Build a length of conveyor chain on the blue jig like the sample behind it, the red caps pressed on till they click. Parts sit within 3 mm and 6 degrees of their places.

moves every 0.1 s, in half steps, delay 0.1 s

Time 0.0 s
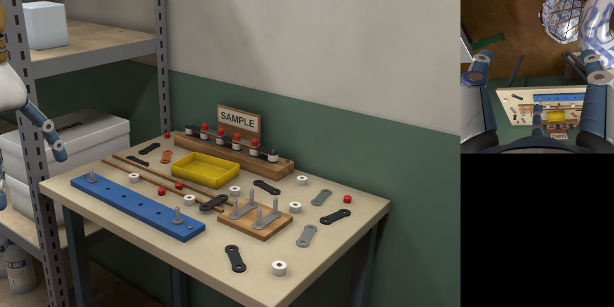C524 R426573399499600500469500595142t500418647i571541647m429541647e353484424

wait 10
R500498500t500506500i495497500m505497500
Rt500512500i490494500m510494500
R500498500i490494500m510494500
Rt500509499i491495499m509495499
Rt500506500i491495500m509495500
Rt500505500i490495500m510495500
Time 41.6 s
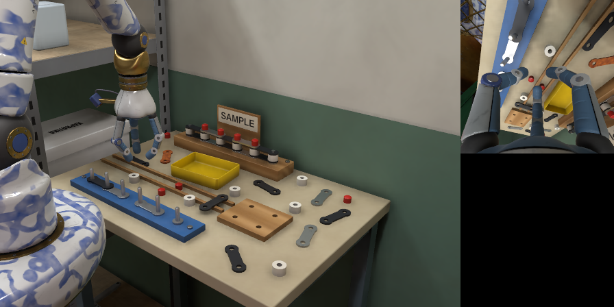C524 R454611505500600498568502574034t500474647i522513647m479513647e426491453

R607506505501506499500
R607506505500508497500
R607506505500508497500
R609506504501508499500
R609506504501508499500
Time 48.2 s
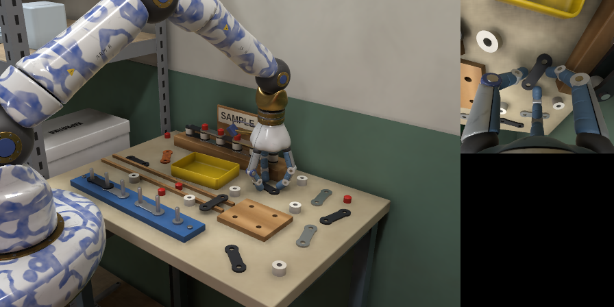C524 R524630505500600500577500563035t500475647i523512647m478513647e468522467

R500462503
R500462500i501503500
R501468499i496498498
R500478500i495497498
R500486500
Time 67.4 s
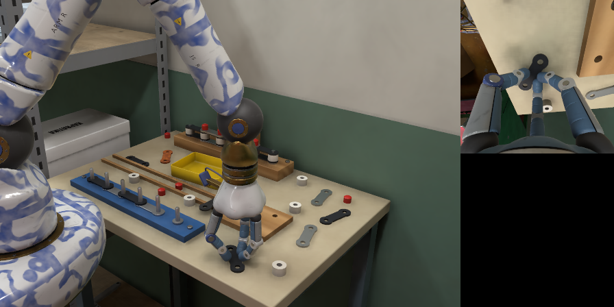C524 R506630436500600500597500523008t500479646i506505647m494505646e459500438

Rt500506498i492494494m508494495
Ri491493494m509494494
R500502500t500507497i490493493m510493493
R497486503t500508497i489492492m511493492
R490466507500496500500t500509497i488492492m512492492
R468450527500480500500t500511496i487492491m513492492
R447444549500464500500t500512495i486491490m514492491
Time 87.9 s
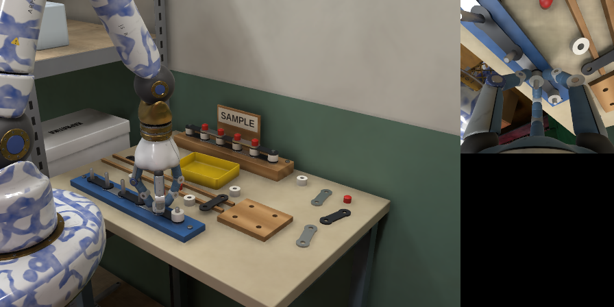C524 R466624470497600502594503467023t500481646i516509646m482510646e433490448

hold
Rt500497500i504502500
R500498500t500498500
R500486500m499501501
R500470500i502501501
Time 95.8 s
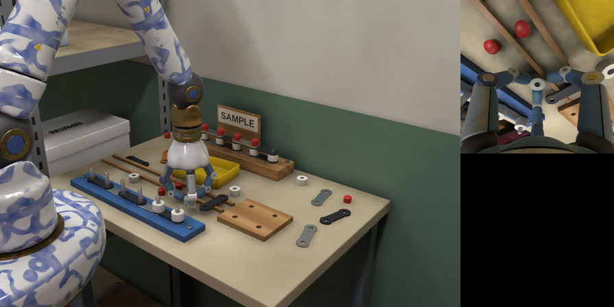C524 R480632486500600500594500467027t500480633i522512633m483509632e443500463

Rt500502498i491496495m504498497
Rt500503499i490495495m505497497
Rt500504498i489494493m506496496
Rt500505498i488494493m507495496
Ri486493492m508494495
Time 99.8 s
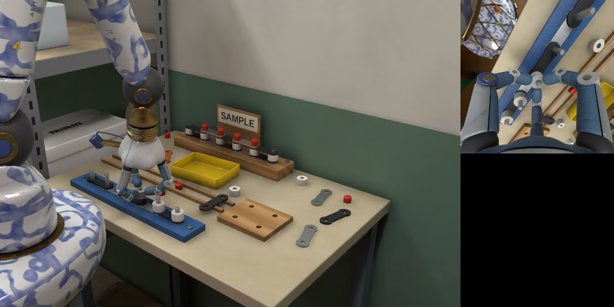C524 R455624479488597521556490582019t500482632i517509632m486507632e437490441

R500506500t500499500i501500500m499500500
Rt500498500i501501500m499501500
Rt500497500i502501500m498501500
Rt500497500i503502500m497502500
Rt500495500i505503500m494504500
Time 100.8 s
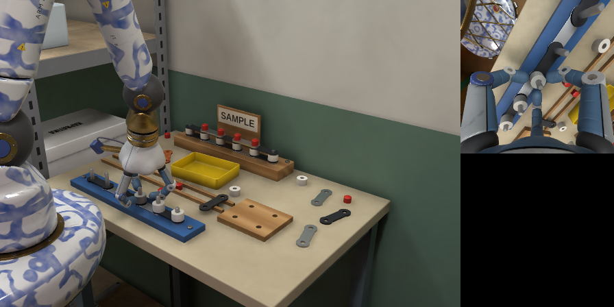C524 R455626479488597521557490582033t500475632i521512632m479512632e439490442

R499448499i500501500
R499440499
R500450500i500500501
R500468500
R500484500
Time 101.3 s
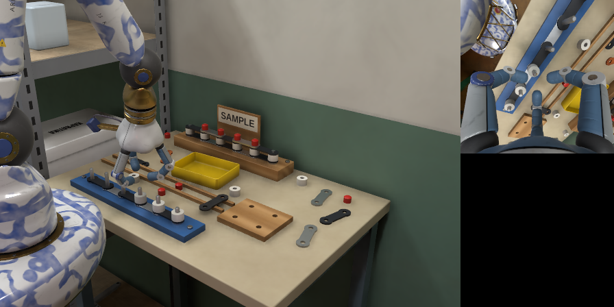C524 R455613479488597521557490582034t500475632i521513632m479512632e426486434

hold
hold
hold
Rt500498502i502501502m498502502
Rt500486511i512507510m487508511
Rt500469515i530517515m470518516
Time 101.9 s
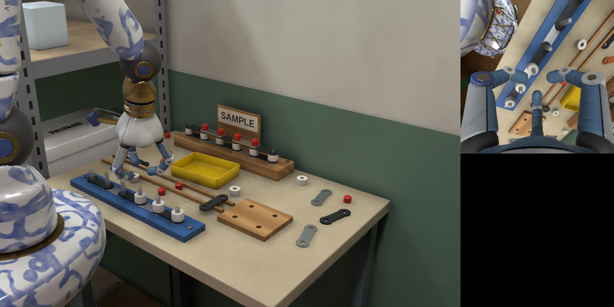C524 R455611479488597521557490582034t500475633i522513633m478512632e424486433

Rt500451512i541523512m459523513
Ri537521504m463521504
Rt500474499i524514499m476514499
Rt500488498m489506498
hold
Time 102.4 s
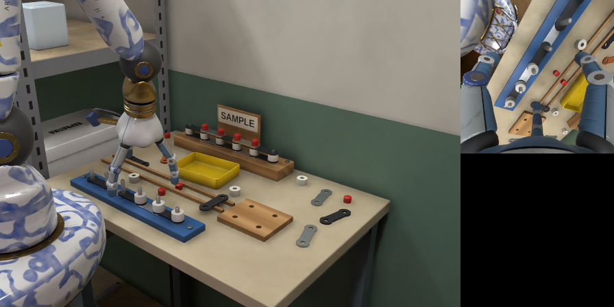C524 R455611479488597521557490582138t500424648i567538648m433539648e425486433

hold
R503492500t500510500i495497500m505498500
R507484502t500513500i490494500m510495500
R517480506499502501500m509495499
R531480513t500508499i491495499m508495499
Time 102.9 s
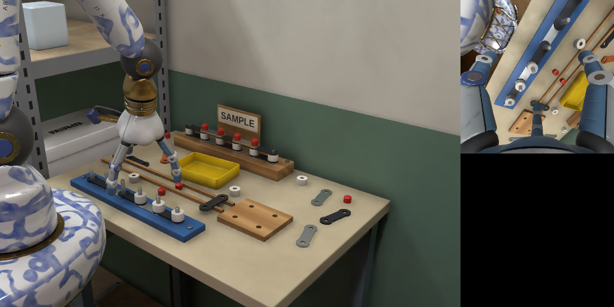C524 R455610479488597521557490582135t500426647i566538647m434538648e424485433

R546486518497504500500t500506499i491495499m508495499
R556492522496506498500i491495500m510494500
R560498524496508498500t500505500i490494500m510494500
R563502524496510498500t500506500i489494500m511494500
R561504523494510497500t500507500i490494500m510494500
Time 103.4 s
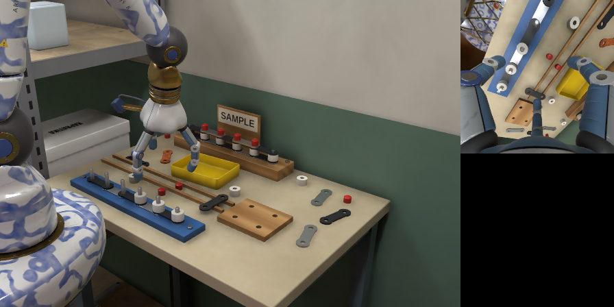C524 R468607484488598518560492579107t500436646i552530647m448530647e430487437

R561504523494508497500t500508500i490494500m510494500
R560506524494508497500t500508500i490494500m510494500
R561506525496508498500t500508500i490494500m510494500
R563506524496510498500t500508500i490494500m510494500
R561506523496510496500t500509500i489494500m511494500
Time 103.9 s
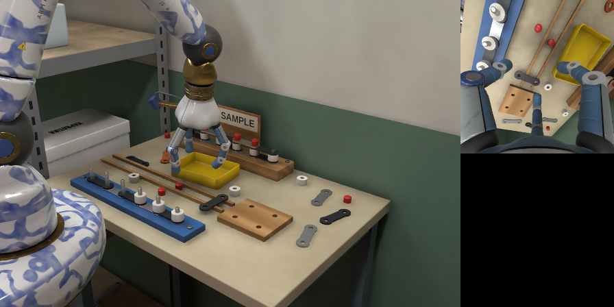C524 R485608490491599514566496575076t500448646i537521647m463521647e441492445

R561506523496508496500t500512500i489494500m511494500
R560506524494508497500t500512500i495497500m505497500
R561506523494508497500t500512500i495497500m505497500
R560506524496508496500t500512500
R561506523496510496500t500501500i495497499m505497499
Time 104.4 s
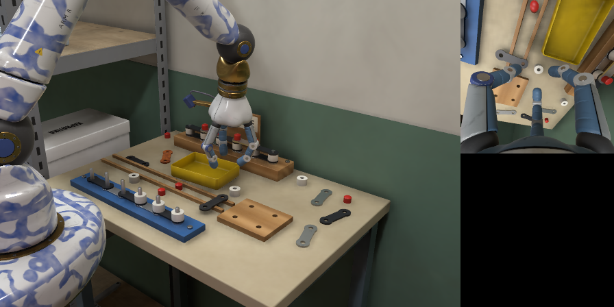C524 R502610496494599509572498569047t500464646i526515647m474515647e451499453

R561506523494510497500t500505498i490494496m510494496
R563506524496508498500t500503500i500501500m500501500
R561506523497508497500t500506499i496498499m504498499
R561506523496508496500t500499501i505503502m495503502
R560506524496508496500t500500501
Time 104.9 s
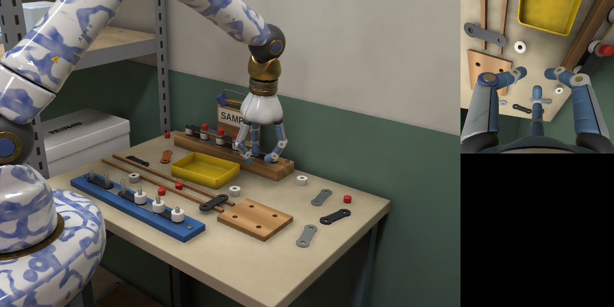C524 R519612502496600505578500563033t500473646i520512645m480512646e461509460

R560506524496508496500t500500501
R560508521496510496500
R557510521497508497500
R553512519497504497500
R543514515
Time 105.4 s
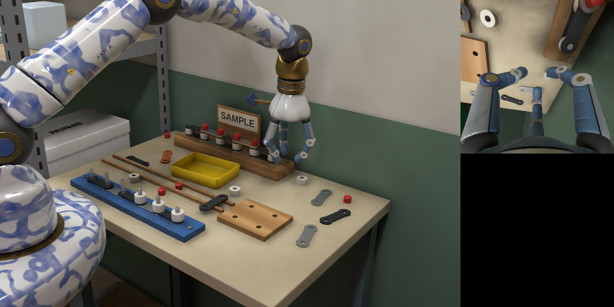C524 R535614508499600500582501557038t500473647i523513647m477513647e470524467

R532514511500502497500
R521514508
R515512505
R508510503
R503508500
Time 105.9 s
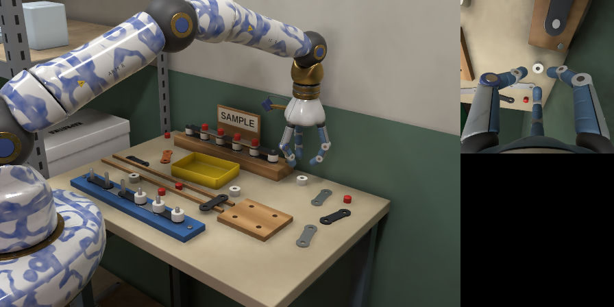C524 R543618511500600499583500556038t500473647i523513647m477514647e476535469

hold
hold
hold
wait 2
R500516500
R500534500
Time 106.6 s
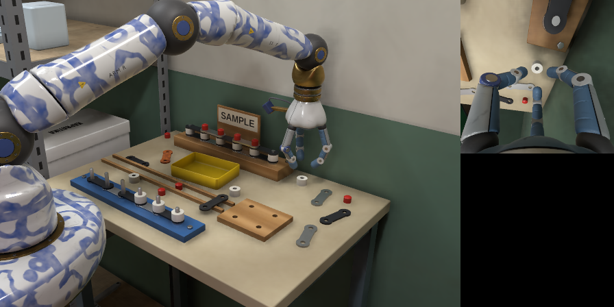C524 R544619511500600500583500556038t500473647i523513647m477514647e476536469

R500544500
R500544500501500501500t500503500i498499500m502499500
R500532500t500505500i496497500m504497500
R500518500500500500500t500505500
R500508500t500505500i496497500m504497500
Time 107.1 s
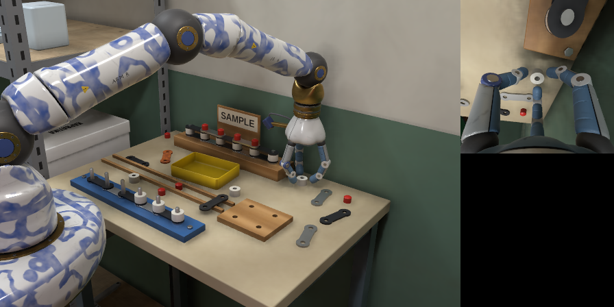C524 R544629511500600500583500556034t500475647i522513647m478513647e478540470

Rt500505500i496498500m504498500
Rt500505500i496498500m505498500
Rt500503499i496498499m504498499
Rt500507497i491495496m509495496
Rt500511495i485491492m515491492
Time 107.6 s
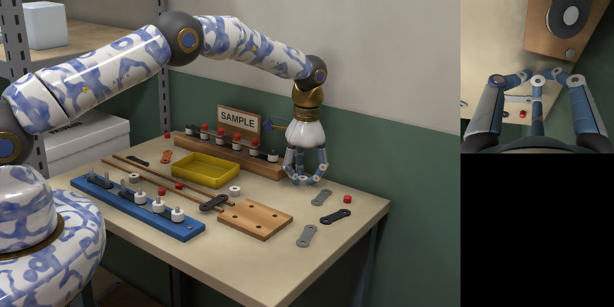C524 R544630511500600500583500556022t500482647i517509647m483510647e478541470

Ri486492492m514492492
Ri487493493m513493493
Rt500508496i489495494m512493494
Ri489495495m511493494
Rt500506497i491497496m509495495
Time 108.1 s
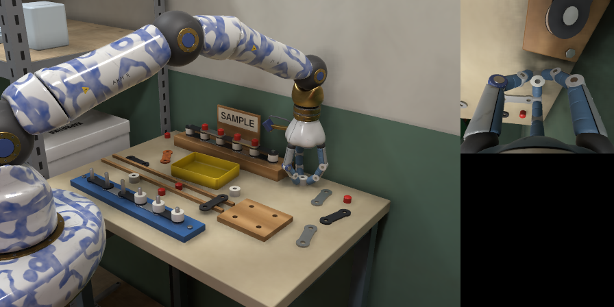C524 R544630511500600500583500556018t500483646i515508646m485509646e478541470

hold
R500498500t500507497m510494495
R500482500i490495495
R497464500t500508496m512493494
R489444497500498500500i489495494
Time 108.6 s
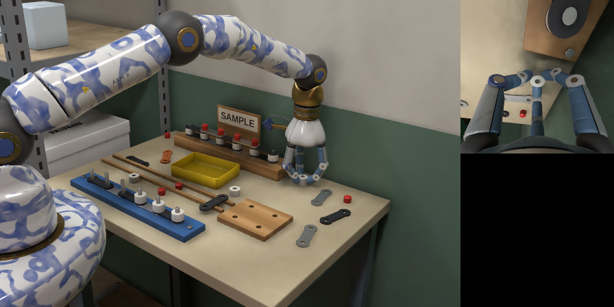C524 R544629511500600500583500556019t500483646i515508646m484509646e478540470

R476432495500494500500
R448438488500490500500
R420456481499488501500t500509496i488494494m513492493
R405474476499486501500t500510495i487493493m515492492
R399486476499486501500t500511495i485492492m517491491
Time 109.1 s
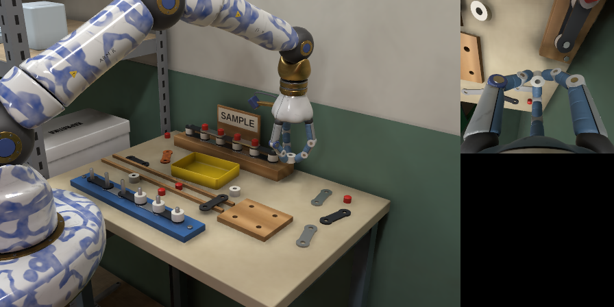C524 R533614508500600500579500561019t500484646i515508645m484509646e469522467

R396492475499486501500
R396494476499488501500m516490491
R399494476499488501500i485493492
R399494476499486501500
R396494476499486501500
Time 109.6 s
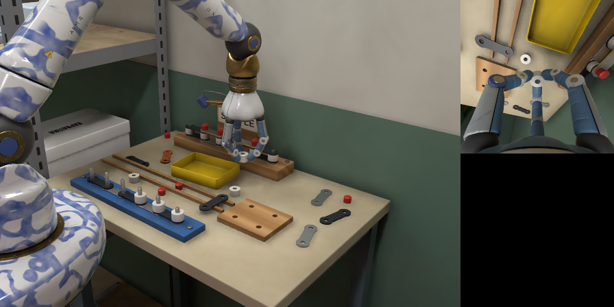C524 R506611502501600500571499570018t500484646i515508645m484509646e452503460

R398494474499486501500
R399494476499486501500
R399494476499486501500
R399494476499488501500
R399494476497488503500
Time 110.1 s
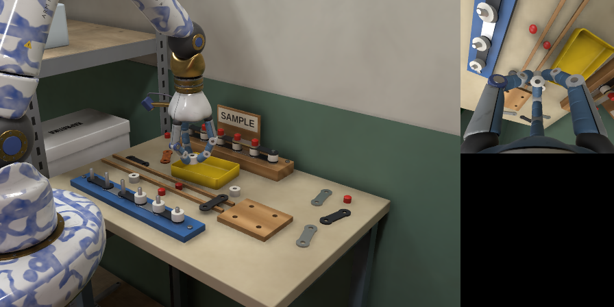C524 R478610496501600500561499579018t500484646i515508645m484509646e436492451

R399494476497488503500
R399496476499488501500i485494493m515491491
R409502477499490501500
R423510481499494501500
R448520488
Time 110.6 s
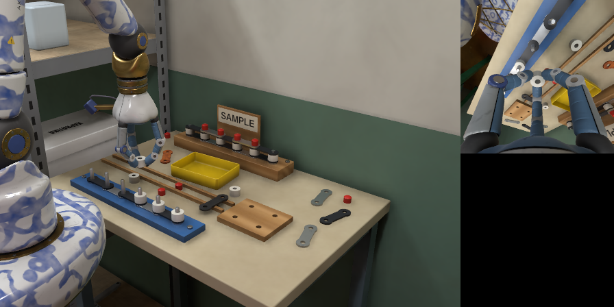C524 R451609489501600499552500585018t500484646i515508646m484509646e423487441

R471524494
R489520499
R497512500
hold
hold
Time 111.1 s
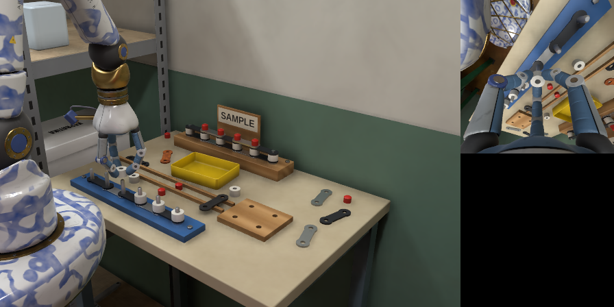C524 R444614488500600499551501586018t500484646i515508646m484509646e422487442

hold
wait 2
R501504501
R501510501
R501512501503500500500
R500512500
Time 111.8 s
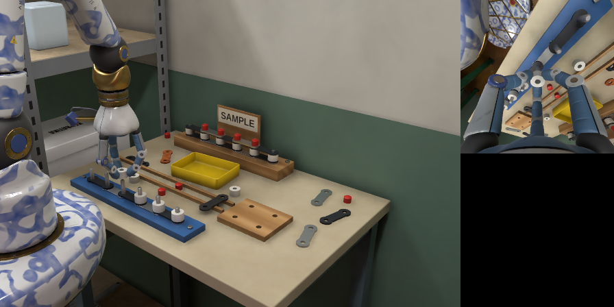C524 R444615488500600499551501586018t500484646i515508646m484509646e423487443

R501514499
R500518500501498499500
R500524500
R500528500
R500526500
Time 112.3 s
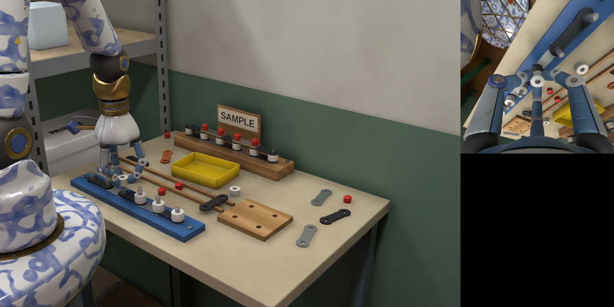C524 R444620488501600501551499586018t500484646i515508646m484509646e425488447

R500520500t500507497i489496495m512493494
R500512500t500503499i496499498m504498498
R500506500t500499500i501500500m499500500
Rt500499500i501501500m499501500
Rt500498500i501501500m499501500
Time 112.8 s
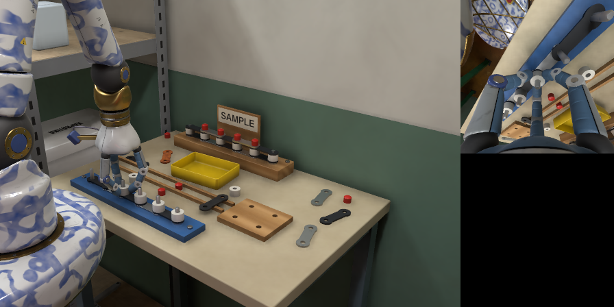C524 R444624488501600501551499586021t500482646i516509646m483509646e427490451

Rt500498500i502501500m498501500
Rt500495500i504503500m496502500
Rt500495500i504503500m496502500
Rm498502500
R500496500t500498500m499501500
R500482500i501501500
R501464499t500497500i503501500m498501500
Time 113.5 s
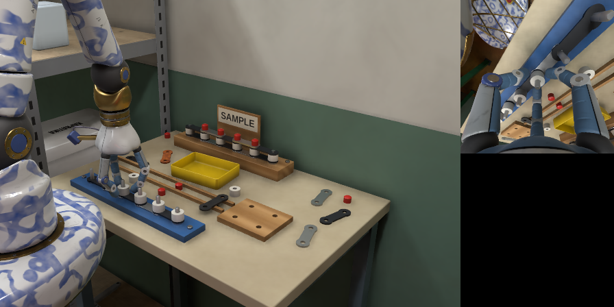C524 R444624488501600501551499586032t500476646i521512646m479512646e427490451

R507448499500502500500
R520442504500506500500
R552456509499520501500
R583476514499532501500
R603494517500540500500
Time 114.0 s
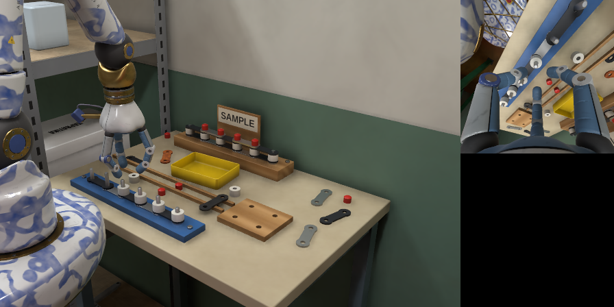C524 R449612489501600501557499582037t500473646i523513646m477513646e423487442

R605504517500542500500
R608508518500544500500
R611508518500546500500
R610508516500546500500
R605510518501544499500
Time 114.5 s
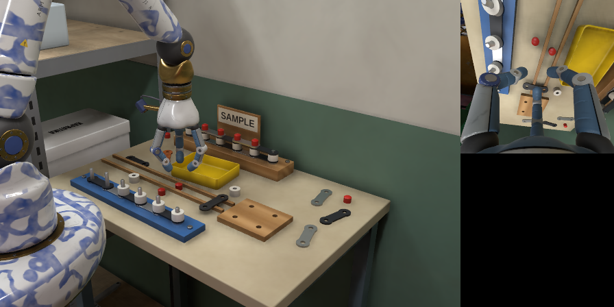C524 R478612493499600500584500554038t500473646i523513646m477513646e436492452

R600514517501538499500
R587518515501530499500
R563522510500518497500
R539522507
R520516504
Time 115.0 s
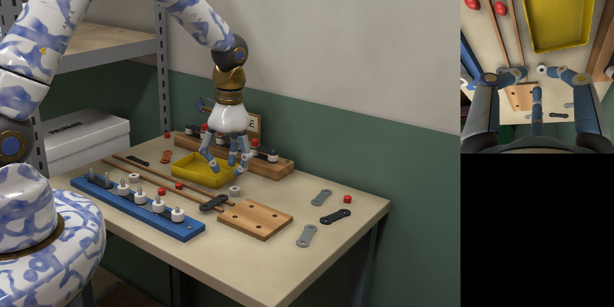C524 R502617496499600500597501526038t500473646i523513646m477513646e450502461

R506510500
R500504500
R499500501500500500500
hold
hold
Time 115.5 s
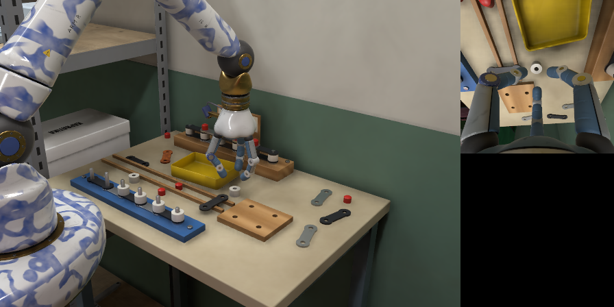C524 R505619497500600500597500525038t500473646i523513646m477513646e452504462

hold
R499516499
R500534497
R501542499
R499542499t500502500i498499500m502499500
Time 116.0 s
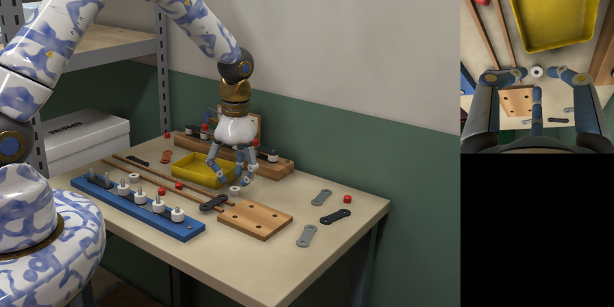C524 R505624497500600500597500525038t500473646i523513646m477513646e453506463

R497532500t500507500i494497500m507496500
R499520501t500501500i499500500m501500500
R500508500t500505499i493496498m507496498
R500502500t500502500i498499500m503499500
Rt500503501i497498501m503498501
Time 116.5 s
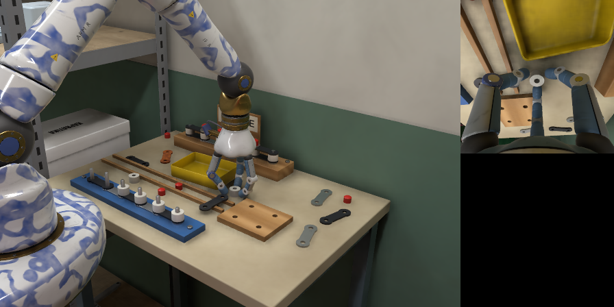C524 R505630497500600500597500525027t500478646i519511645m482510646e456509465

Rt500503501i498499501m502499501
Rt500504501i497498501
Rt500505498i494497497m507496497
Rt500509495i488493493m513492493
Rt500511494i485491491m516491491
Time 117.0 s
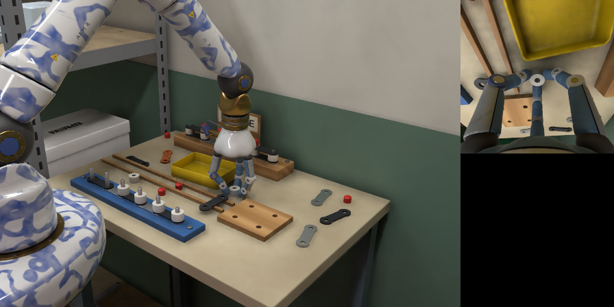C524 R504630497500600500597500525020t500482647i516509646m485509646e456509465

Ri488493494m513492493
Rt500512495i486492493m515492492
Rt500512494i485491492m516491491
hold
R500496500i484491491
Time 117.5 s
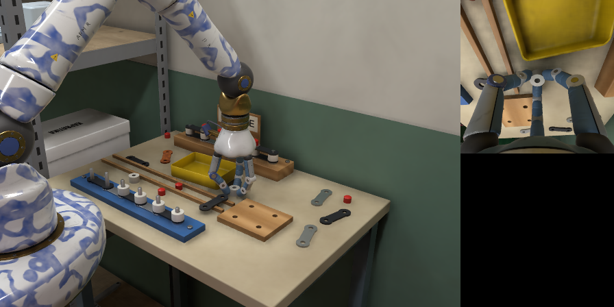C524 R504630497500600500597500525018t500483646i515509646m486508646e456509465

R500482500
R499464499
R489442499500494500500
R473430500500488500500
R443438497500482500500
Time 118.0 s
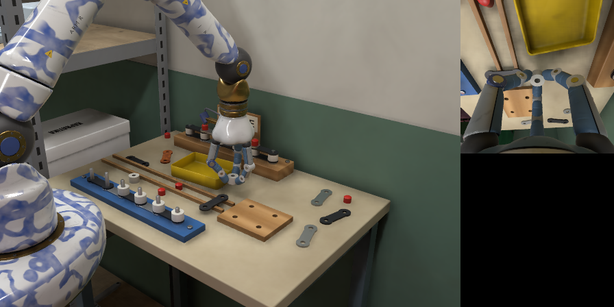C524 R503621497500600500596500528018t500483646i515509646m486508646e453505463

R417456498499480501500
R401474498499478501500
R394486499499476501500
R394490499499476501500
R393490498499476501500
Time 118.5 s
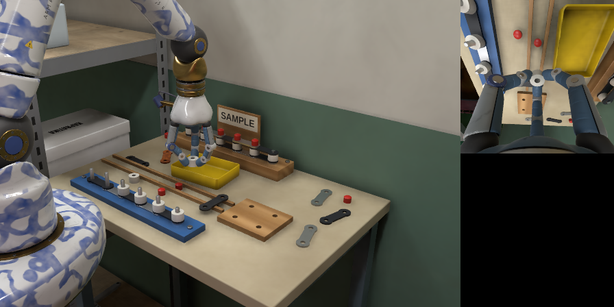C524 R479612497500600500588500547018t500483646i515509646m486508646e438494455

R393492498499478501500
R395492498499478501500
R394492499499478501500
R395494498499478501500
R404500498499482501500
